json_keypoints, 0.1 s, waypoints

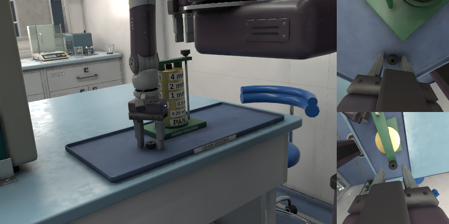R 477 -73 285, -1 0 -100, 100 -9 -1, 48. L 398 133 20, 1 0 -100, -82 -57 0, 48. Base. Camera -346 617 351, 77 -57 -27, -61 -79 -6
{"right": {"points": [477.8, -73.3, 404.9, 443.2, -69.8, 285.2, 510.7, -76.2, 284.7]}, "left": {"points": [396.9, 133.6, 140.3, 369.7, 113.7, 20.2, 426.0, 152.7, 20.4]}, "base": [0.0, 0.0, 0.000]}

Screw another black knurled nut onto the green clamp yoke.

{"right": {"points": [477.2, -75.4, 404.3, 442.8, -70.1, 284.5, 510.9, -76.5, 284.2]}, "left": {"points": [396.5, 133.0, 140.5, 382.0, 122.3, 20.3, 413.7, 144.1, 20.7]}, "base": [0.3, 0.0, -0.001]}
